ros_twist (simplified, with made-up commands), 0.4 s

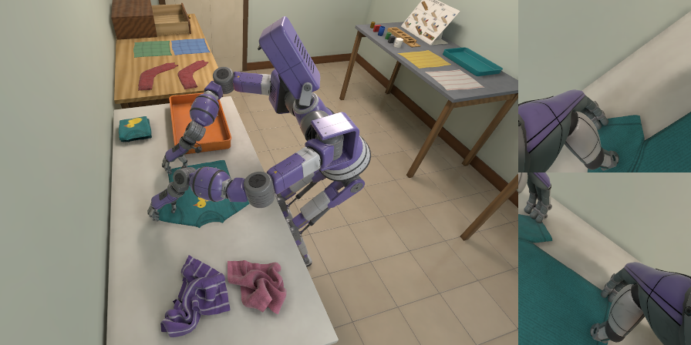R 632 -117 16, 0 0 -100, 100 1 0, 47, tips 15 16 124, 21 77 125, 4 78 125, -12 78 122. L 702 114 16, 0 0 -100, -100 -1 0, 47, tips 15 -16 124, 21 -77 125, 4 -78 125, -12 -78 122. Base. Camera 598 936 1034, -23 -66 -71, -96 28 5

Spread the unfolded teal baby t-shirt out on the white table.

right_twist: {linear: {x: -0.001, y: 0.000, z: -0.010}, angular: {x: 0.00, y: 0.00, z: 0.00}}
right_gripper: {position: 0.047}
right_thumb: {thumb_x: 0.000, thumb_y: 0.000, thumb_z: 0.000}
right_index: {index_x: 0.000, index_y: 0.000, index_z: 0.000}
right_middle: {middle_x: 0.000, middle_y: 0.000, middle_z: 0.000}
right_ring: {ring_x: 0.000, ring_y: 0.000, ring_z: 0.000}
left_twist: {linear: {x: -0.001, y: 0.001, z: -0.014}, angular: {x: 0.00, y: 0.00, z: 0.00}}
left_gripper: {position: 0.047}
left_thumb: {thumb_x: 0.000, thumb_y: 0.000, thumb_z: 0.000}
left_index: {index_x: 0.000, index_y: -0.003, index_z: 0.001}
left_middle: {middle_x: 0.000, middle_y: 0.000, middle_z: 0.000}
left_ring: {ring_x: 0.000, ring_y: 0.000, ring_z: 0.000}
cmd_vel: {linear: {x: 0.000, y: 0.000}, angular: {z: 0.000}}
